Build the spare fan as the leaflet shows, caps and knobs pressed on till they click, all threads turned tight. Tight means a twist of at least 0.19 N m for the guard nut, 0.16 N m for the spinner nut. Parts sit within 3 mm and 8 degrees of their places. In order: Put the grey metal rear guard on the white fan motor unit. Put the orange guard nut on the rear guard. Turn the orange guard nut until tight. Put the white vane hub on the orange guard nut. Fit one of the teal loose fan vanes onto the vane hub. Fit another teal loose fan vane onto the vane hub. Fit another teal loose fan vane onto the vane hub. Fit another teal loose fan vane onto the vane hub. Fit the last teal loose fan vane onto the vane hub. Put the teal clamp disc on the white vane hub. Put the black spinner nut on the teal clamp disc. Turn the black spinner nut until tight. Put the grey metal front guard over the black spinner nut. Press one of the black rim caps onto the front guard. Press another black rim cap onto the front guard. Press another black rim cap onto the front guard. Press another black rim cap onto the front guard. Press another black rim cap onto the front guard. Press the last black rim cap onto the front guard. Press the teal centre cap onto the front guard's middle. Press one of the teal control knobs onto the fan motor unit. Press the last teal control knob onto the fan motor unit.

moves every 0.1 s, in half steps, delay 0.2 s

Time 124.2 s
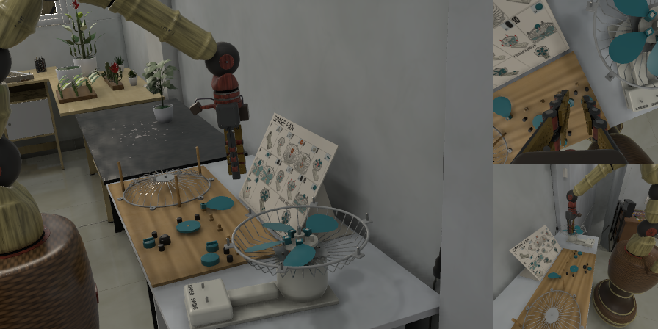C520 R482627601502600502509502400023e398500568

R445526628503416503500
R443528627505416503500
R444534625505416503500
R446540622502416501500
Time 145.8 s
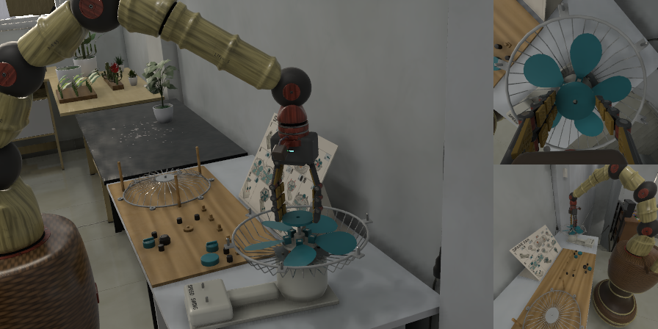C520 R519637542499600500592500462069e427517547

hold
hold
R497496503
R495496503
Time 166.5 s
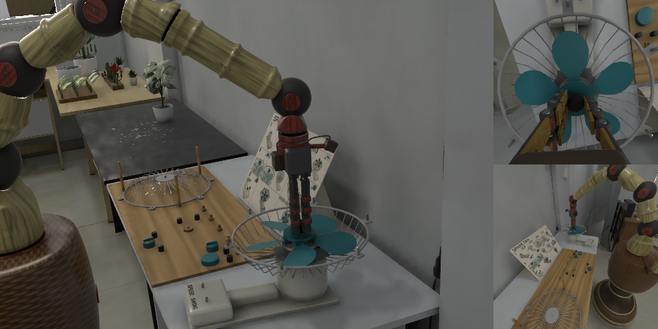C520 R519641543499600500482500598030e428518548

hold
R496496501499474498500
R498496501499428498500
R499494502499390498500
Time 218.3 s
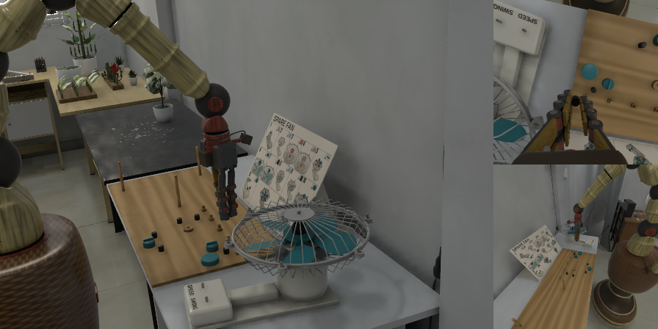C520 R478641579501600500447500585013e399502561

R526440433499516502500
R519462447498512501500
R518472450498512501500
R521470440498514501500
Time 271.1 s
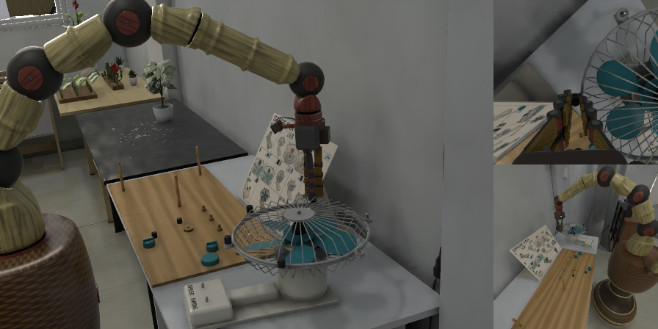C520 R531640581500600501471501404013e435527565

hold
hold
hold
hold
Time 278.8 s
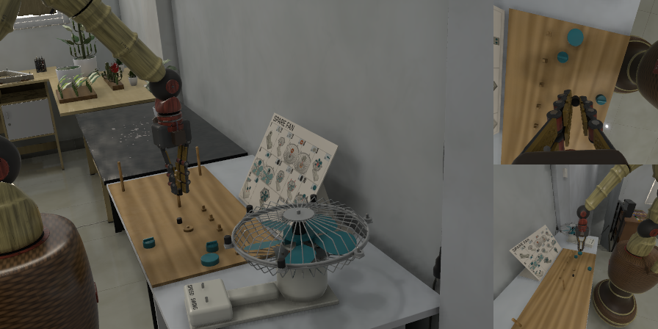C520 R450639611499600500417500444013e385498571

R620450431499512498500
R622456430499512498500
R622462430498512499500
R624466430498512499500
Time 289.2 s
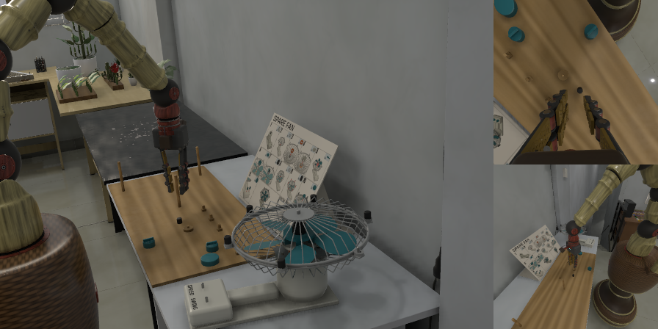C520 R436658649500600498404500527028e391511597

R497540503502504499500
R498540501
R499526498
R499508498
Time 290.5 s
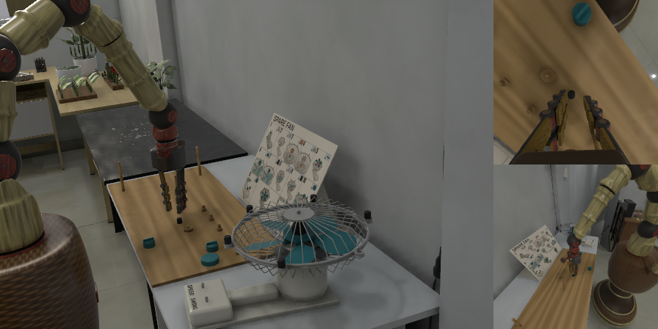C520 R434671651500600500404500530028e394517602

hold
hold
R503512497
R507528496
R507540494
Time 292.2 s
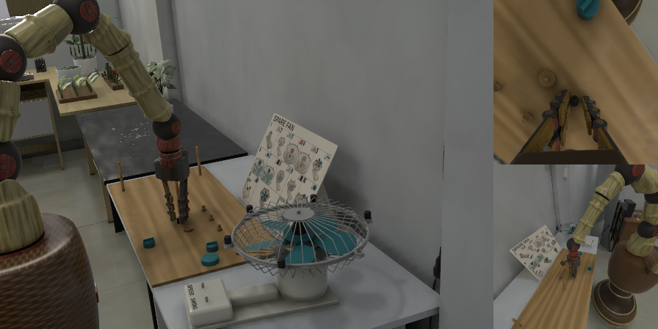C520 R435679650500600499405500530015e398522605

hold
hold
hold
hold
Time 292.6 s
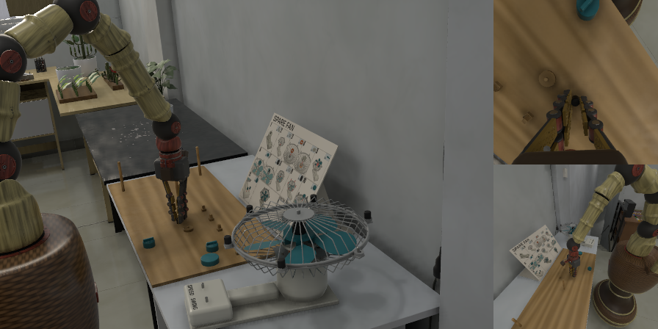C520 R435679650499600499405500530014e398522605

hold
hold
R499478498
R499458496
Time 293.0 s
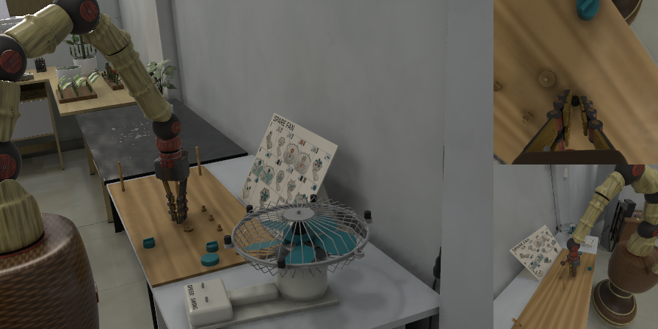C520 R435679650499600499405500530013e398522605

R501448496502502499500
R502452491500504500500
R507448488500504500500
R513438480500504500500
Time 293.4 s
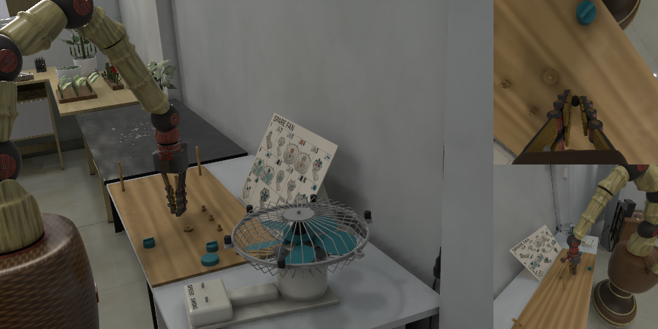C520 R436671649500600500405500531013e395517601

R528422464500506500500
R541408446498508501500
R555406427498510501500
R565410417498510501500
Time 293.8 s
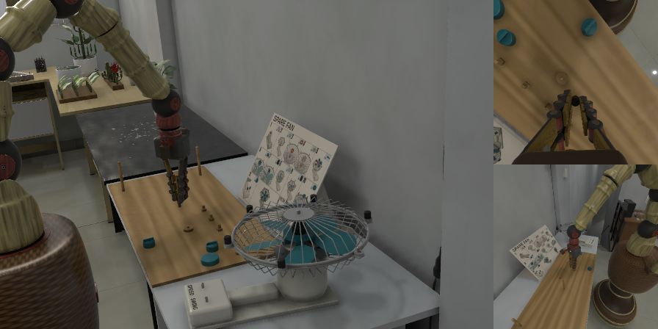C520 R441656643500600500406500535013e392509592

R571422409498510501500
R576428405498510501500
R577438401498510501500
R580442398498510499500
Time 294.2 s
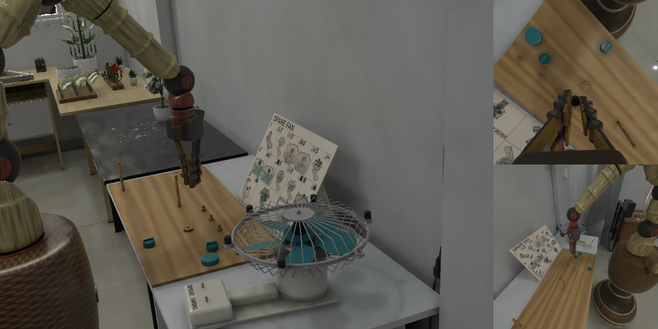C520 R453642628499600500409499541013e390503582

R580448396498510499500
R582452395498510499500
R584458395499510498500
R585464392498512499500
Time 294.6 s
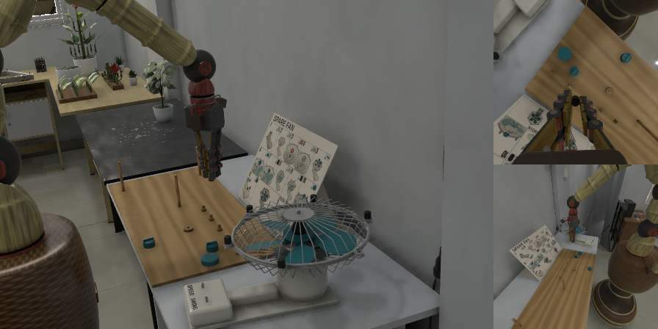C520 R471630606499600500412499548013e393499570

R587466390498512499500
R587468390498510499500
R587474390499510498500
R587476390499510498500
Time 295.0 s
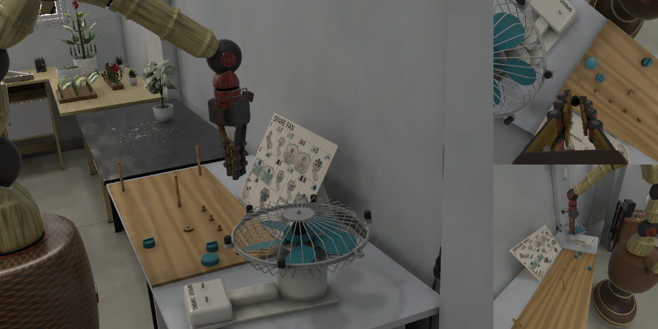C520 R489623584499600500416499554013e400501563

R587480390498510499500
R587482390498510499500
R587488390498510499500
R587490390499510498500
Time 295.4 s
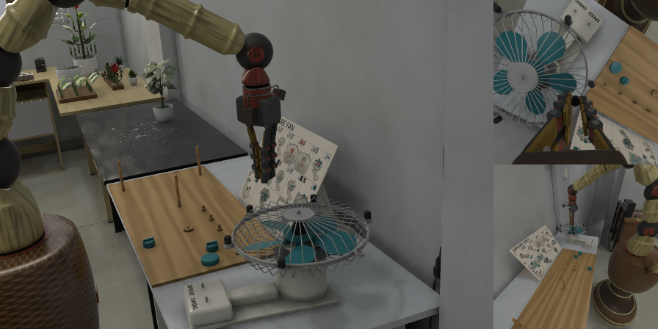C520 R506619562499600500420499560013e411505555

R587496392499510498500
R585500392498510499500
R585506392498510499500
R585512392498510499500
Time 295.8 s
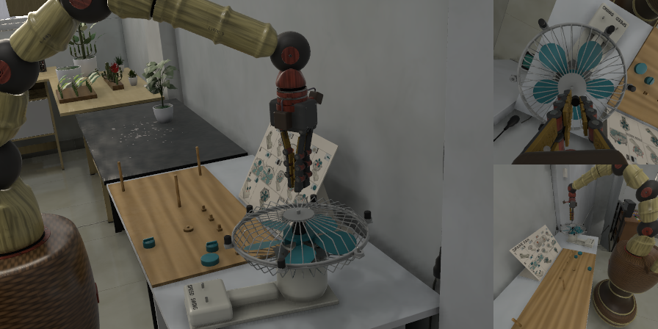C520 R524618540499600501425499566013e425514547

R582524397499510498500
R574536406499510498500
R557548427499508498500
R539554450497506497500
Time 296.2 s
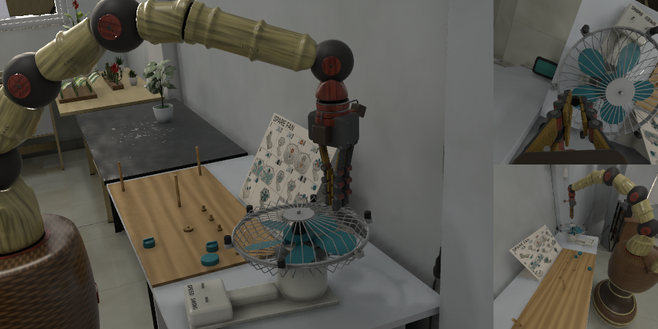C520 R541623519499600501430498571013e440530536

R519552476497504497500
R506544492
R499526502499502498500
R497510503
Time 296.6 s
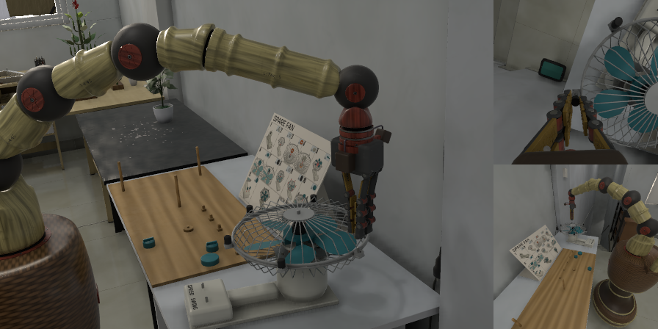C520 R547633512500600500432500573013e446539533

hold
hold
hold
hold
hold
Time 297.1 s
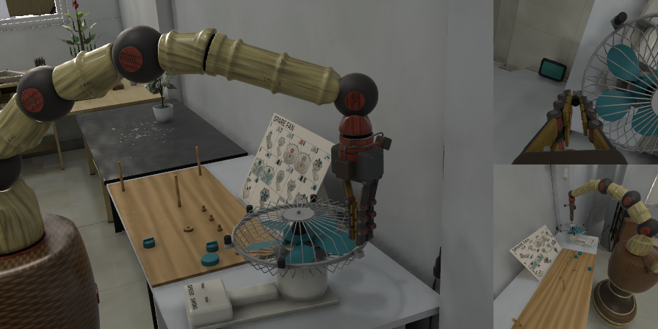C520 R547635512500600500432500574013e446540533

R495496503
R495496505
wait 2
R496496501
hold
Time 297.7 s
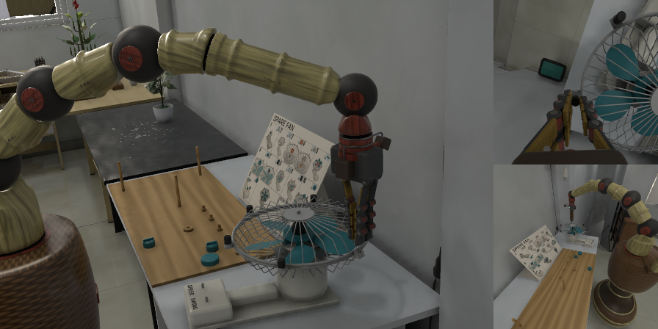C520 R547635513500600500432500574013e446540533

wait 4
R496500501
R497504503
R497506503
R497504503
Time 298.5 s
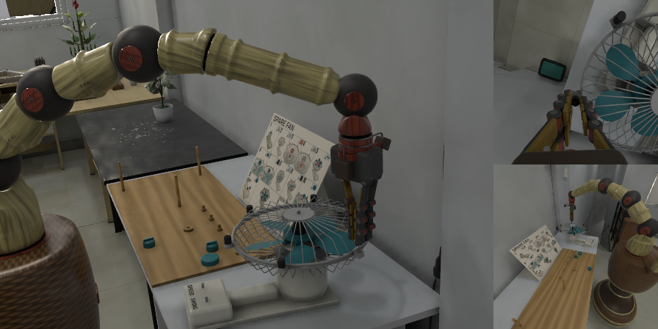C520 R547636513500600500432500574013e446540533

R496504501
R496506501
hold
hold
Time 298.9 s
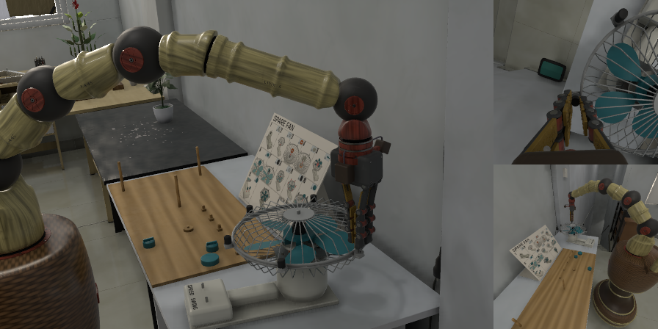C520 R547638513500600500432500574013e446540533

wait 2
R498496501
R498498501
R498502501
R496506501
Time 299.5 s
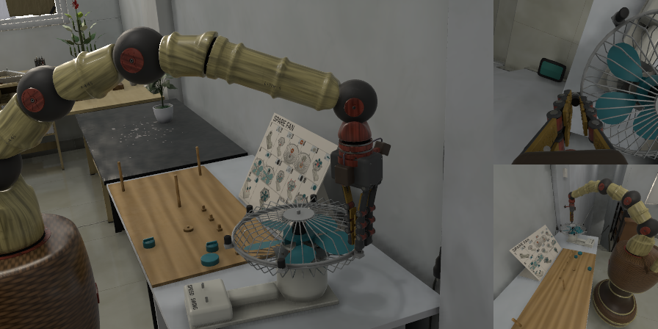C520 R547638513500600500432500574013e446541533

R496508501
R496508501
R495508503
R495512503
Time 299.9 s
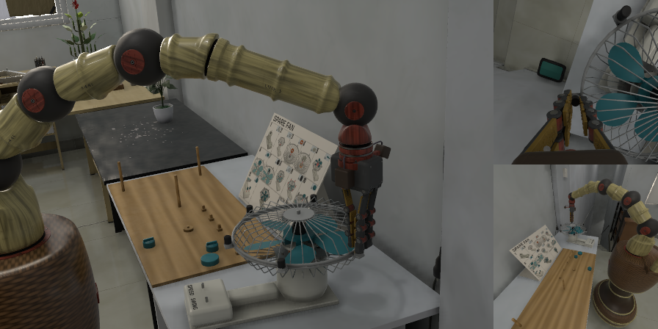C520 R547640513500600500432500574013e446541533

R493516504
R493520504
R493524504
R491530505
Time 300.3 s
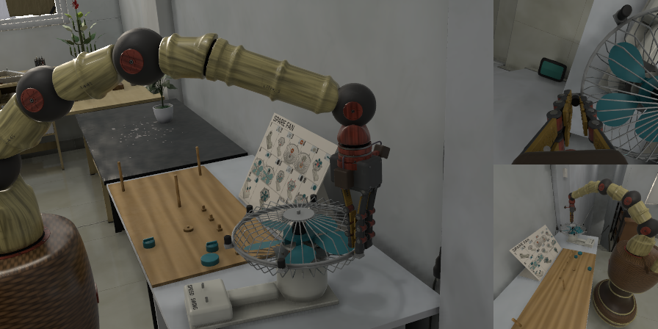C520 R546640513501600500432501574013e446541533

R491534505
R489538505
R500498500500500500500
R498498501501500502500
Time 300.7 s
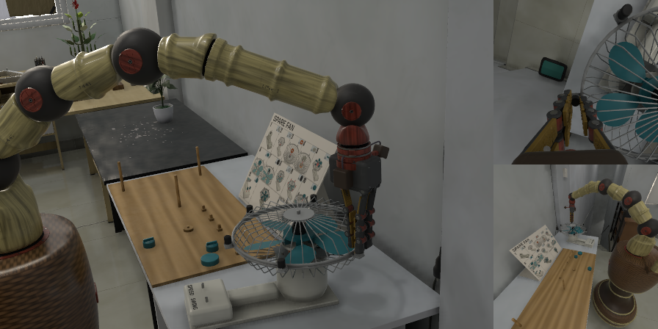C520 R546640513502600500432501574013e447542533

hold
hold
hold
hold
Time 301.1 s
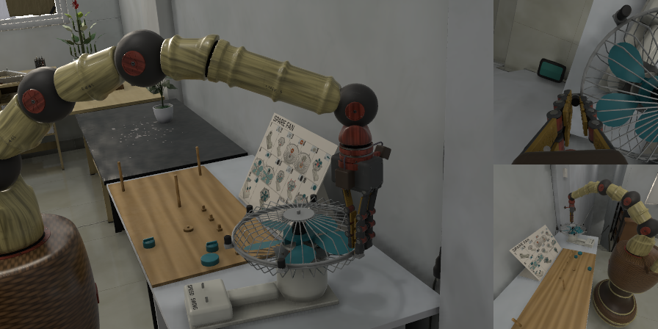C520 R547640513500600500432500574013e447542533

R496496501500500500500
R496494501
hold
hold
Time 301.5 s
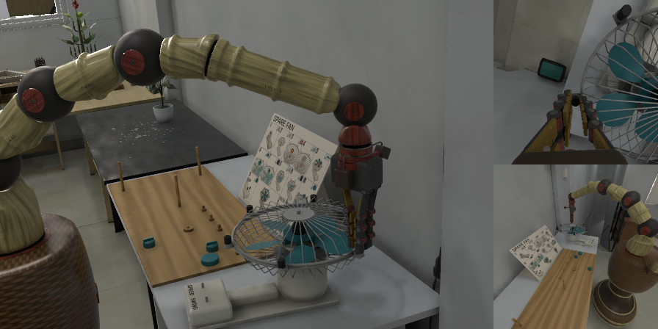C520 R547640513500600500432500574013e447541533

hold
R496494501500500500510
R496494501500500500508
hold
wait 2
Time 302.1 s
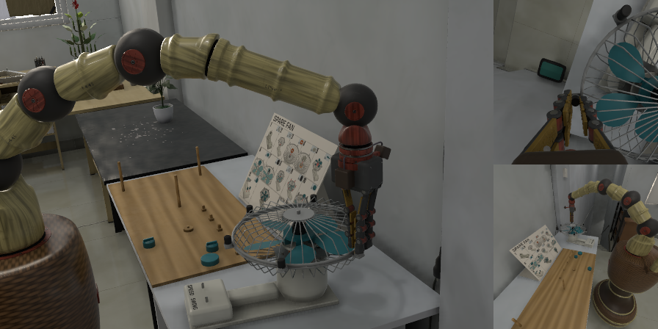C520 R547640513500600500432500574014e446541533

hold
hold
hold
hold
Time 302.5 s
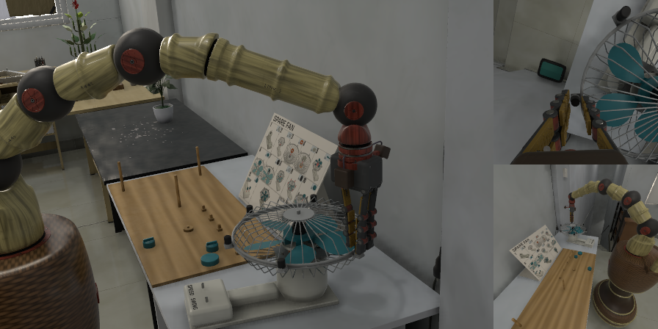C520 R546640513500600500432500574021e446541533

R496480501
R496464501
R491452506
R479452516500500500505
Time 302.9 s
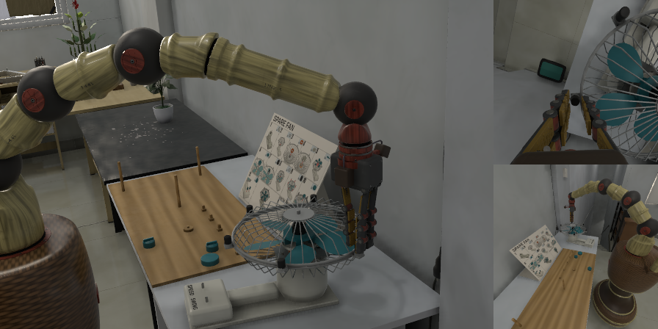C520 R546638513500600500432500574021e446541533

R456446537
R432440557500500500509
R409440578
R398450589500500500510
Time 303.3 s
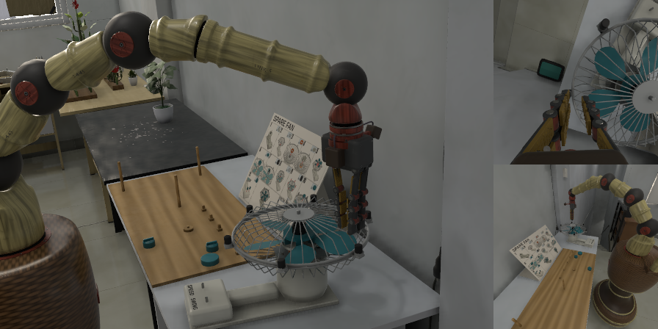C520 R539627519500600500432500574023e438528537

R390464593
R389478596501500502505
R389488596
R389496598501500504505
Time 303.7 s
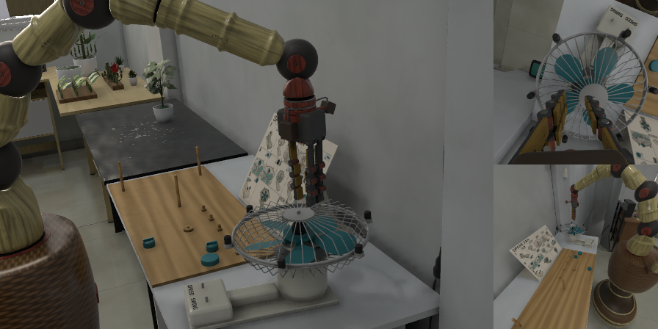C520 R518619538501600499432501574037e419510546

R387506596
R387516596501500502504
R388530594
R394540592502500501504
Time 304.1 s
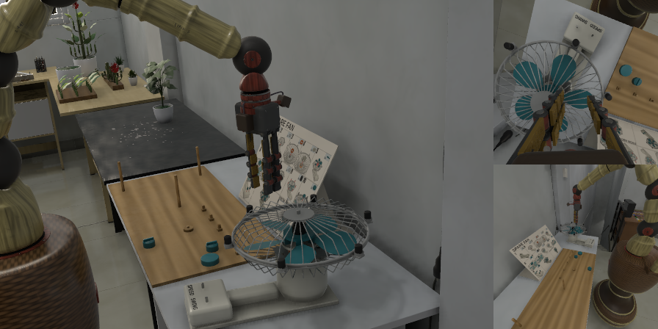C520 R496621557501600499432501573045e402501554

R404552583
R419556569
R441548549
R461538533502500501504
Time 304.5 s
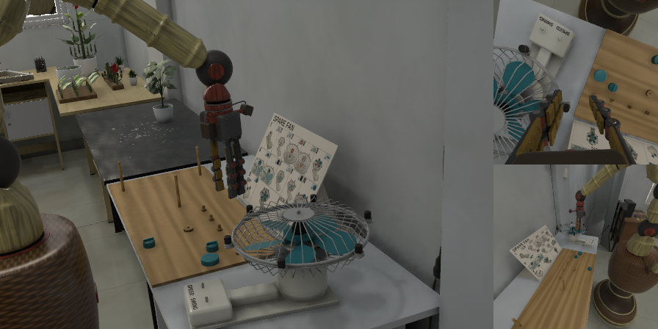C520 R476630574501600499432501573049e393498559

R468538527
R466552528501500502504
R461578531
R459604532500500500504
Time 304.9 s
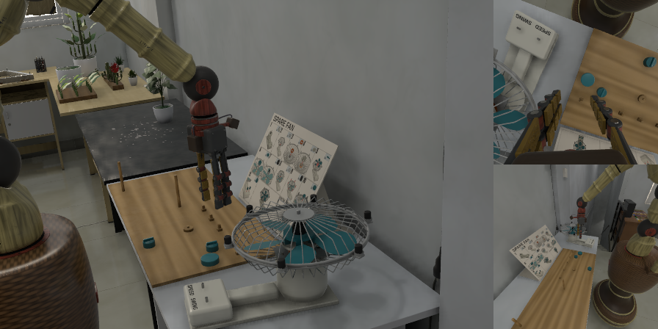C520 R470638580500600500432500573054e392499561

R466620528
R477618516
R489594507
R496564499
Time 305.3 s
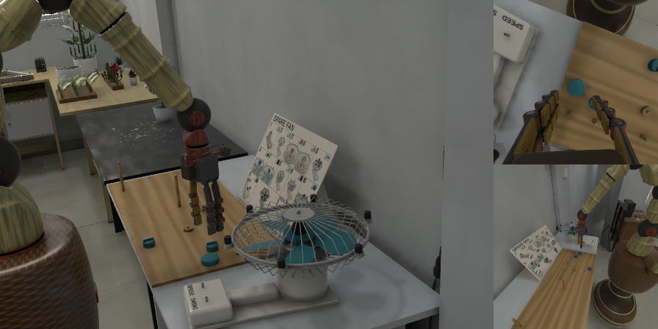C520 R462663587500600499432501573060e403509568

R499530498
hold
hold
hold
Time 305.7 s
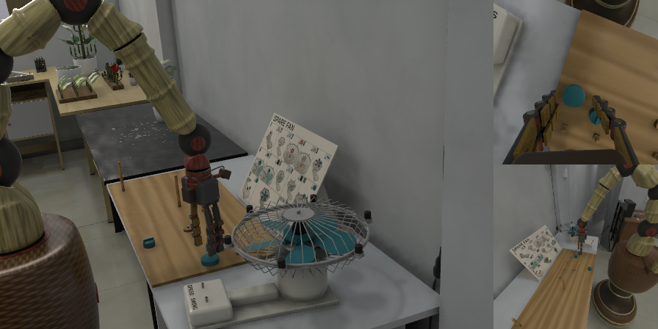C520 R462672587500600499432500573060e408513570

hold
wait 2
R501498496
R500498494
hold
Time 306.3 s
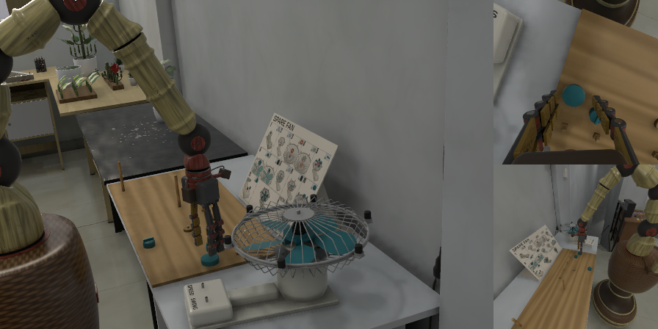C520 R462672587500600500432500573060e408513570

hold
hold
R501512498
R503528495
R503538495
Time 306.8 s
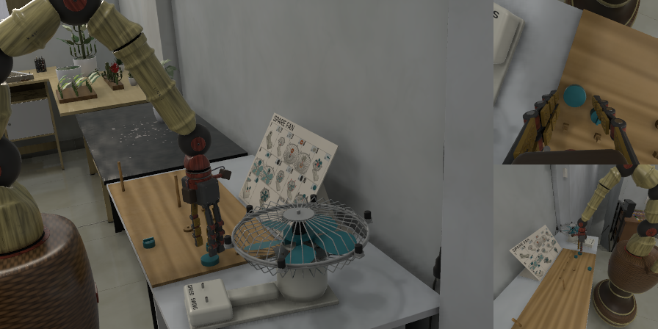C520 R462672586500600500432500573060e409514569

R501534498
R499520498
hold
hold
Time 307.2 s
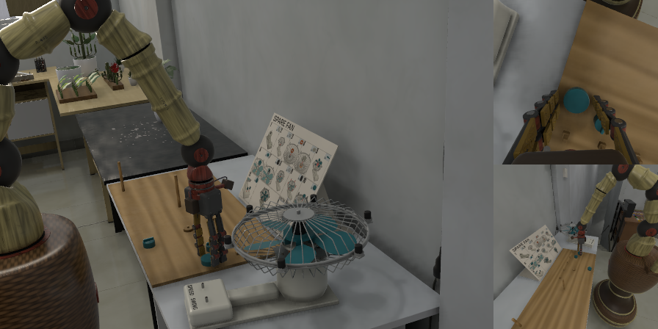C520 R463679586500600500432500573060e413518570

R498496499500500500460
R499496498500500500460
R500498500500500500460
hold
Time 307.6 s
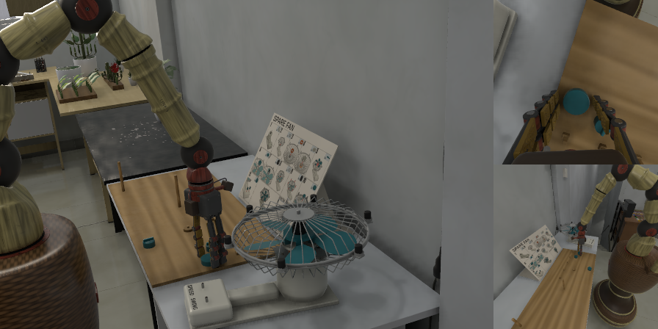C520 R463680586500600500432500573060e414519571

hold
R499496498502500499460
R499496496502500499460
R497496497500500500490
